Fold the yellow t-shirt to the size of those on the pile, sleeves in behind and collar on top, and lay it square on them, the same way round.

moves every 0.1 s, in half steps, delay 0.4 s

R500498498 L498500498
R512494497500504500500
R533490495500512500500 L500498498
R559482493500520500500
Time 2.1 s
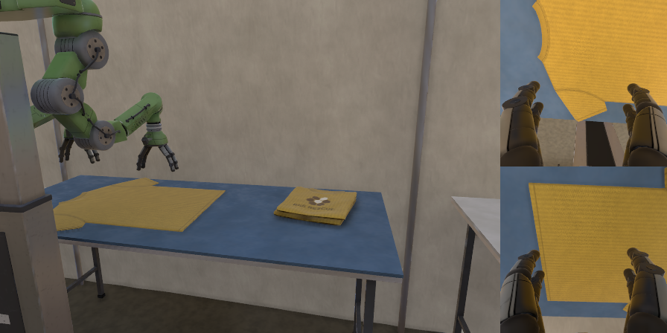C514 R403586602500600500402500520126t518426647i518574647m482574647r482426647e374541533 L316580619500600500598500480126t518574647i518426647m482426647r482574647e278534554

R583476491500528500500
R597472492500532500500
R603470491500534498500
R601468490500534498500
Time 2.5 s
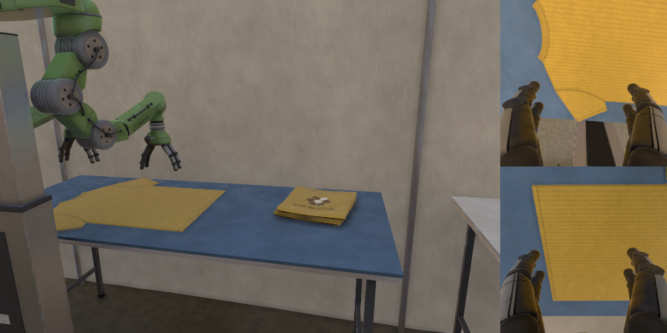C514 R408585602500600500403500525126t518426647i518574647m482574647r482426647e375541534 L316580619500600500598500480126t518574647i518426647m482426647r482574647e278534554

R599470488500534498500
R599470488500534498500
R599470490500534498500
R599468490500532498500e564466531 Le500502500
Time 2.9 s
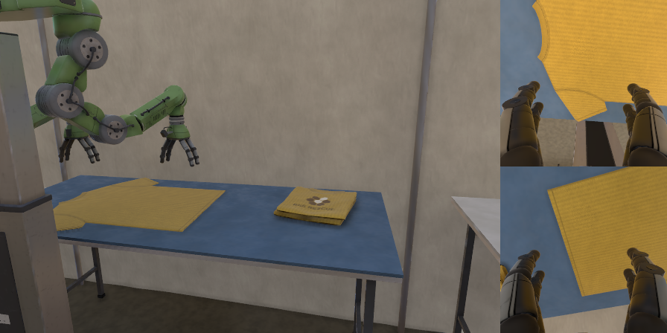C514 R429579600499600500412499548126t518426647i518574647m482574647r482426647e382538542 L316580619500600500598500480126t518574647i518426647m482426647r482574647e278534554

R599468490500532498500e568462528
R601468490500534498500e572468526
R599470490500534498500e574470526
R599470490500534496500e572466522
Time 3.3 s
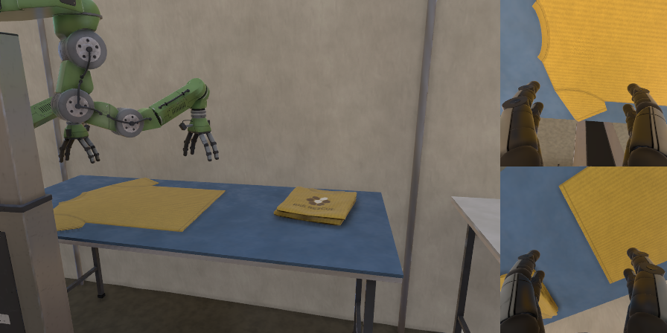C514 R451573599499600500427499568126t518426647i518574647m482574647r482426647e394534550 L316580619500600500598500480126t518574647i518426647m482426647r482574647e278534554

R599468490500534496500e577466521 Le500498502
R599468490500534498500
R599468492500534498500
R585472493500528496500
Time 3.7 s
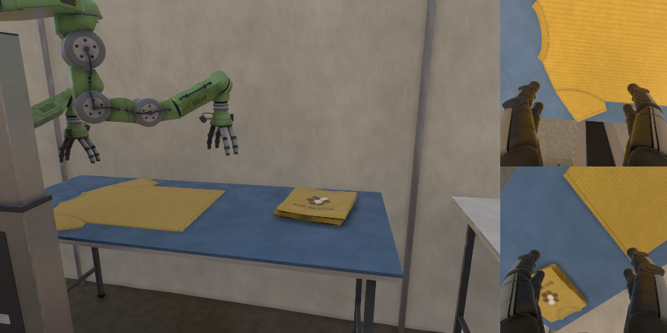C514 R473567597499600500446499584126t518426647i518574647m482574647r482426647e410526556 L317580619500600500598500480126t518574647i518426647m482426647r482574647e278534554

R563478495500522496500
R536486497502514496500
R512492499
hold
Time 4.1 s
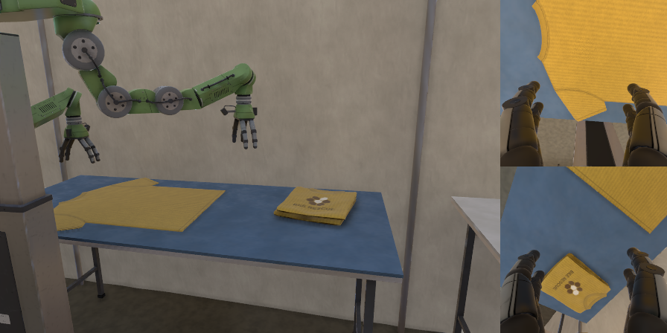C514 R495560595498600499469500595126t518426647i518574647m482574647r482426647e427517560 L317580619500600500598500480126t518574647i518426647m482426647r482574647e278534554

hold
R496498500
hold
hold
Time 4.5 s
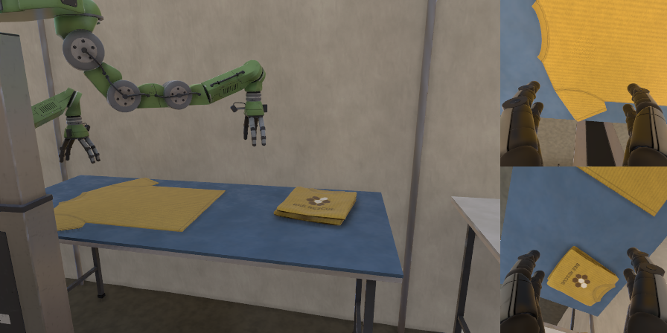C514 R502558595499600500477500597126t518426647i518574647m482574647r482426647e435512562 L317580619500600500598500480126t518574647i518426647m482426647r482574647e278534554

R496498498
hold
hold
R492498497 L496500498t500499500i500501500m500501500r500499500
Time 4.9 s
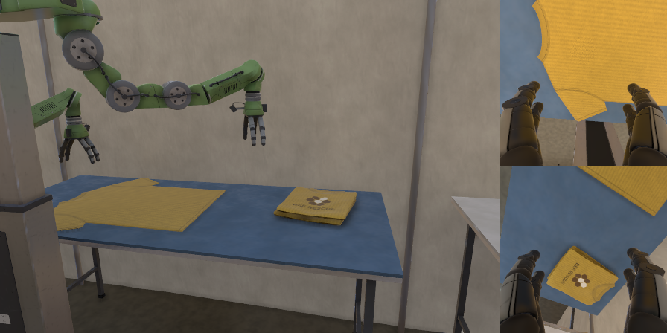C514 R502558595500600500476500597126t518426647i518574647m482574647r482426647e434513562 L317580619500600500598500480126t518574647i518426647m482426647r482574647e278534554

R479502490500502500500t500506500i500494500m500494500r500506500 L493500489500492500500t500494500i500506500m500506500r500494500
R461510483500506500500t500512500i500489500m500489500r500511500 L492500479500484500500t500488500i500512500m500512500r500488500
R440520471500510500500t500511500i500489500m500489500r500511500 L489502465500474500500t500489500i500511500m500511500r500489500
R423528463500512500500t500509499i500489499m500489499r500511499 L486504457500468500500t500491500i500511500m500511500r500489500
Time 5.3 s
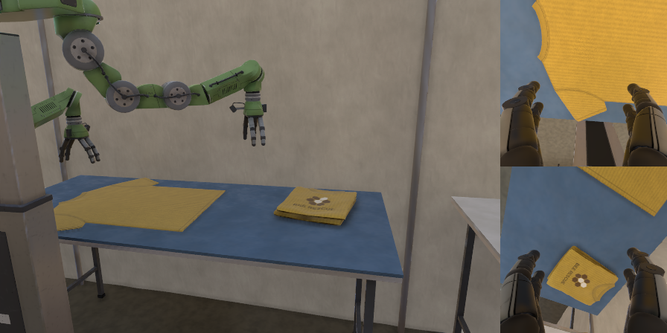C514 R502558595500600500476500597126t518426647i518574647m482574647r482426647e434513561 L317580619500600500598500480126t518574647i518426647m482426647r482574647e278534554

R417534461500514502500t500506500i500489500m500489500r500511500 L484508452500464500500t500494500i500511500m500511500r500489500
R421538463498514502500t500505500i500489500m500489500r500511500 L484512452500464500500t500495500i500511500m500511500r500489500
R423542465498514502500t500505500i500488500m500488500r500512500 L486516453500464500500t500495500i500511500m500511500r500489500
R426544468500514502500t500507500i500489500m500489500r500511500 L488520455498464500500t500493500i500511500m500511500r500489500
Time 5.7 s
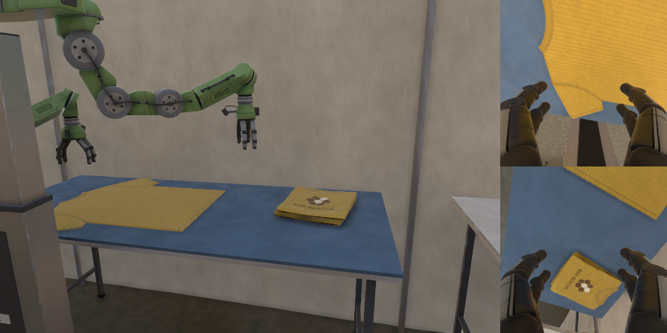C514 R493562591501600501481500598108t518438647i518562647m482562647r482438647e427519558 L315580614500600500600500495108t518562647i518438647m482438647r482562647e276535550

R428548468500514502500t500508500i500489500m500489500r500511500 L488522455498464500500t500492500i500511500m500511500r500489500
R430548468500514502500t500509500i500488500m500488500r500512500 L486524455500464500500t500492500i500512500m500512500r500488500
R432550468500514502500t500509500i500488500m500488500r500512500 L484526454500464500500t500492500i500512500m500512500r500488500
R434552468498512502500t500509500i500488500m500488500r500512500 L486528455500464498500t500491500i500512500m500512500r500488500
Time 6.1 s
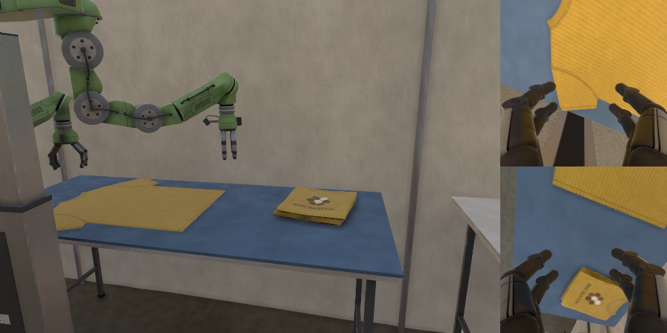C514 R476570583501600501492500600086t518446647i518548647m482548647r482452647e412530551 L312583604500600501598500522087t518554647i518452647m482452647r482548647e271537542

R436554471498512502500t500508500i500495500m500495500r500505500 L488530455500464498500t500491500i500505500m500505500r500495500
R438554473500514502500t500511500i500495500m500495500r500505500 L488534455498464500500t500489500i500506500m500506500r500494500
R440556473500514500500t500512500i500496500m500496500r500504500e436526469 L488536455498462500500t500488500e483504487
R444558475500514500500t500503500i500494499m500494499r500506499 L488538455500462500500t500497499i500507499m500507499r500493499
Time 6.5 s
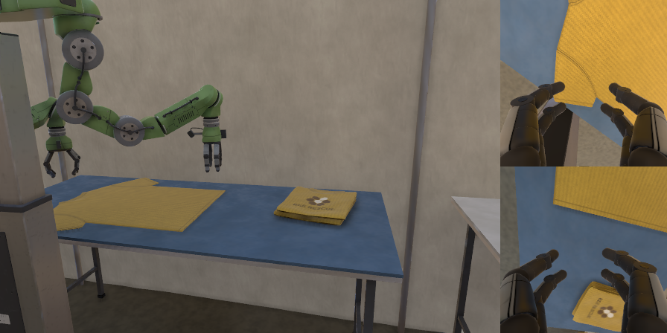C514 R462581576501600501502499600062t518457647i518534647m482534647r482466647e397540544 L310588594500600500588500547063t518544647i518466647m482466647r482534647e265540535

R446558477500514500500t500511497i500480494m500480494r500520494 L488540453500464500500t500489497i500520494m500520494r500480494
R446560477500514502500t500504500i500499500m500499500r500501500 L488542453500464500500t500498500i500502500m500502500r500498500
R448562478500512502500t500510498i500492498m500492498r500508498 L488544455500464500500t500490498i500509497m500509497r500491497
R452564478500508500500t500498501i500509502m500509502r500491502 L490546455500464498500t500501501i500490502m500490502r500510502
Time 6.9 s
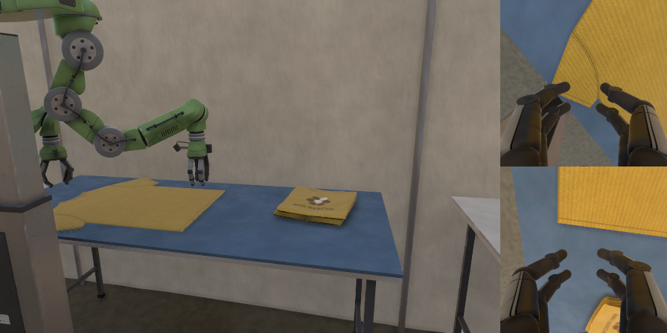C514 R449593570501600500512500599042t518470647i518528647m482528647r482472647e384547537 L308596585500600500572500570042t518530647i518472647m482472647r482528647e257543529

R456570480500506500500 L492562455500462498500
R459572483500506500500i500508502m500508502r500492502 L492574457498464500500i500491502m500491502r500509502
R467560487500506500500 L491570465498470500500
R477544490 L494554475500478498500
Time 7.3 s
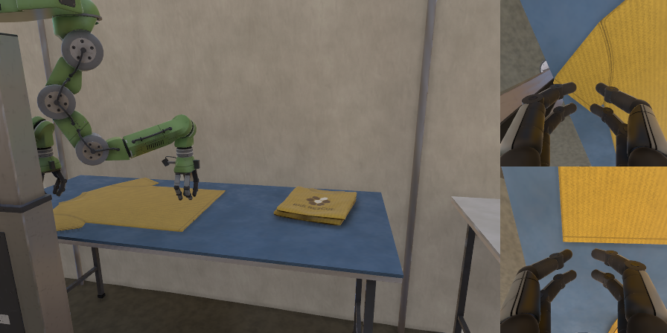C514 R438606565500600500521500598025t518478645i518519645m482519645r482481645e372552531 L305605575500600500551500586025t518523645i518483644m482483644r482517644e247543526

R488524495 L497530486
hold
L500500500
hold
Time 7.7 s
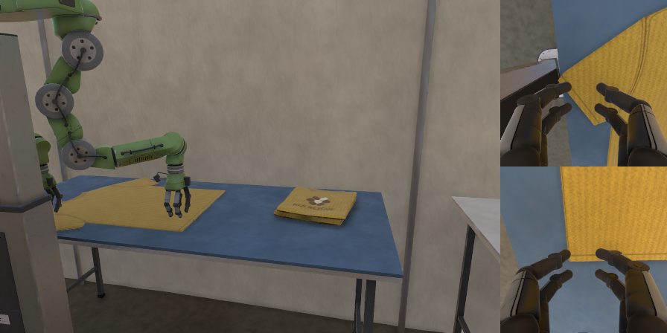C514 R430620562500600500526500597037t518473646i518526647m482526647r482474647e363554526 L304619567500600500529500596037t518526646i518474646m482474646r482526646e239544529

hold
hold
R502500500
hold
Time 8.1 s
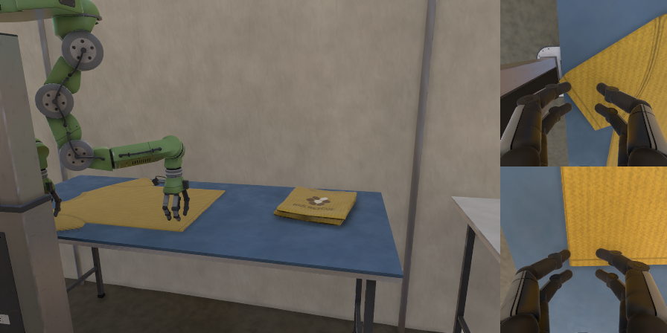C514 R429622561500600500525500597037t518473646i518526647m482526647r482474647e362555525 L304622565500600500526500597037t518526646i518474646m482474646r482526646e237544530

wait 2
R502512502 L500512500
R502524504 L502524500
R502528502 L502530502
R500528500 L500530502
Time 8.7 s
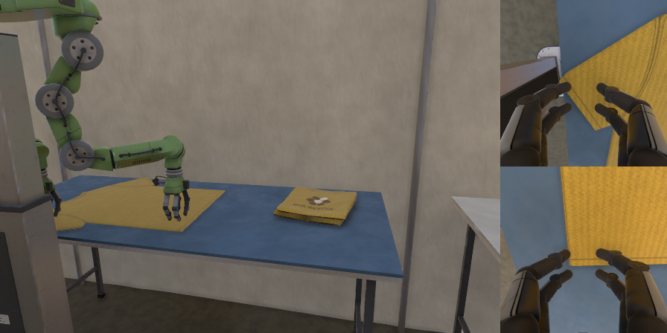C514 R429622561500600500525500597037t518473646i518526647m482526647r482474647e362555525 L304622565500600500526500596037t518526646i518474646m482474646r482526646e237544530

R500526500 L498526500500498500500
R500520500 L498518498
R500512500 L500512500
R500508500 L500508500
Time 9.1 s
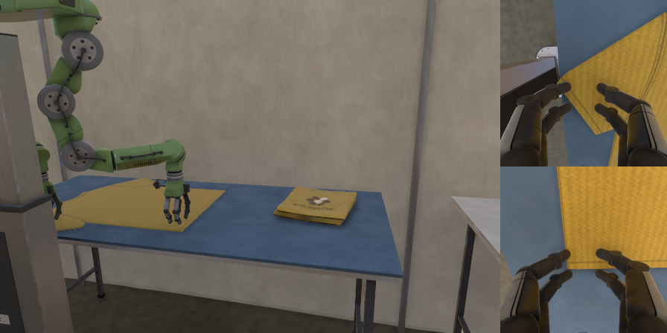C514 R430626562500600500525500597037t518473646i518526647m482526647r482474647e363556526 L304626566500600500526500596037t518526646i518474646m482474646r482526646e238546530

L500506500
R500504500 L500504500
hold
hold
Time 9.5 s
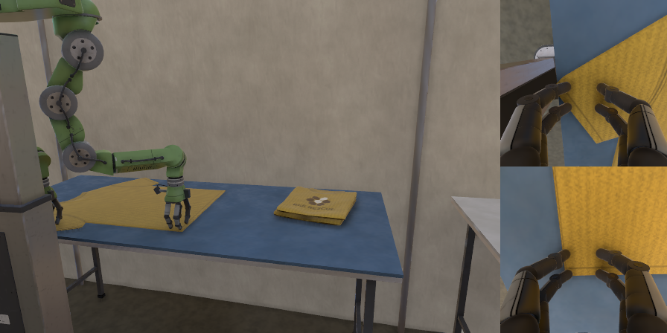C514 R430631562500600500525500597037t518473646i518526647m482526647r482474647e363556526 L304631566500600500526500597037t518526646i518474646m482474646r482526646e239547531

hold
R500502498 L500502500
R500504498 L500504500
L500504500
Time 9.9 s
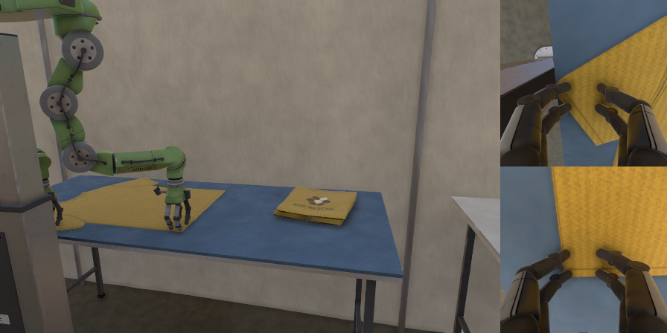C514 R430631562500600500525500597037t518473646i518526647m482526647r482474647e363556526 L304632566500600500526500597037t518526646i518474646m482474646r482526646e239547531

R498502500500502500500
hold
R500502500500500500500 Lm500500501
Rt500502500i500497500m500497500r500503500 Lt500498500i500502500m500502500r500498500
R500502502t500504500i500495500m500495500r500505500 Lt500496500i500504500m500504500r500496500
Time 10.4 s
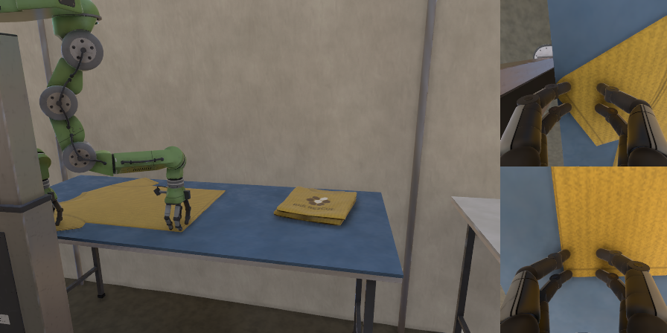C514 R430632562500600500526500597037t518473646i518527647m482527647r482474647e363556526 L304632566500600500526500597037t518526646i518474646m482473646r482526646e239547531

R500502504t500504500i500495500r500505500 L500504504t500496500m500505500
R502502504t500504500i500495500m500495500r500505500 L501504506t500496500i500504500r500496500
R502502504t500504500i500495500m500495500r500505500 L502502504t500496500i500504500m500504500r500496500
R502502504t500504500i500495500m500495500r500505500 L502502504t500496500i500504500m500504500r500496500
R502502504t500504500i500495500m500495500r500505500 L501504506t500496500i500504500r500496500
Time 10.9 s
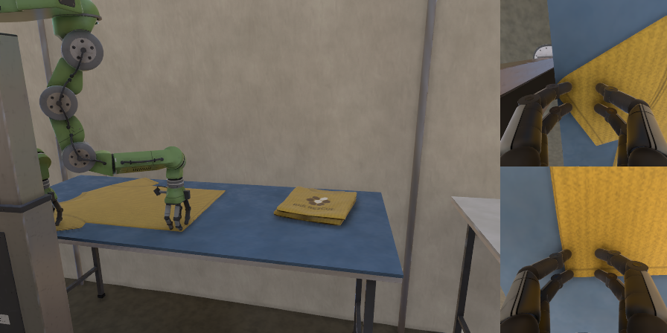C514 R430632562500600500526499597032t518476646i518524647m482524647r482477647e363556526 L304632566501600500526500597032t518524646i518476646m482475646r482524646e239547530

R499502506t500504500i500495500m500495500r500505500 L499502506t500496500i500504500m500504500r500496500
R499502506t500504500i500495500m500495500r500505500 L499502506t500496501i500504501r500496501
R502502504t500504500i500495500m500495500r500505500 L501502506t500496501i500504501m500503501r500496501
R502502504t500504500i500495500m500495500r500505500 L501502506t500496500i500504500m500503500r500496500
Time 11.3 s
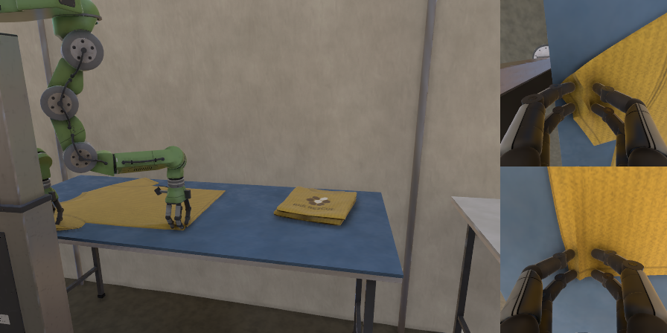C514 R430632563500600500526500597022t518481646i518519647m482519647r482482647e364557526 L304632567500600500526500597023t518519646i518480646m482480646r482520646e240547530

R502502504t500504500i500495500m500495500r500505500 L502504504t500494500i500505500m500504501r500495500
R500502504t500504500i500494500m500495500r500505500 L502504504t500495500i500505500m500505500r500495500
R500504504t500505500i500494500m500495500r500506500 Lt500495500i500505500r500496500
Rt500505500i500494500m500494500r500506500 L500504502t500495500i500505500m500505500r500495500
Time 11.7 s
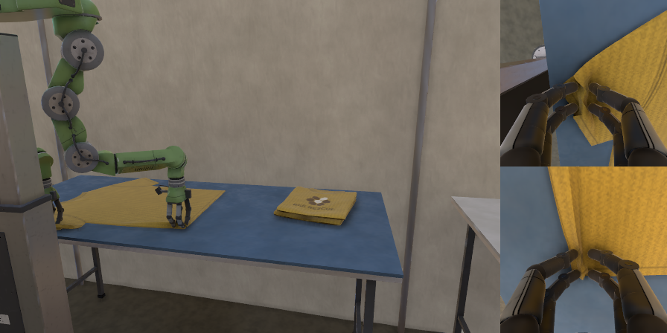C514 R430632565500600500526500597012t518486646i518513647m482513647r482488647e364557526 L304632568500600500526500597013t518514647i518484647m482484646r482515647e241548529

R500504500t500506499i500493499m500494499r500507499 Lt500495500i500505500m500505500r500495500
Rt500507499i500492499m500492499r500503498 Lt500494500i500506500m500505500r500495500
Rt500503499i500496498m500495498r500505498 Lt500499499i500507499m500505500r500494500
Rt500514493i500481490m500480490r500521490 L498506500i500502499m500506500r500493500
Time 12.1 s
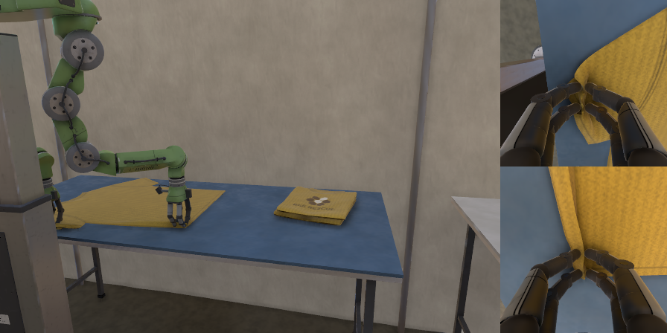C514 R431632566500600500526500597004t518489647i518509647m482510647r482491648e365557527 L305632569500600500525500597002t518508647i518490647m482488646r482510647e242548529

Rt500524487i500467480m500467480r500535480 Lm500507499r500493499
Rt500530481i500459470m500459470r500543469 Lt500491497i500511496m500510496r500490495
Rm500459471r500542470 Lt500481491i500525487m500525486r500475485
Ri500460471 Lt500473483i500537475m500537474r500463473
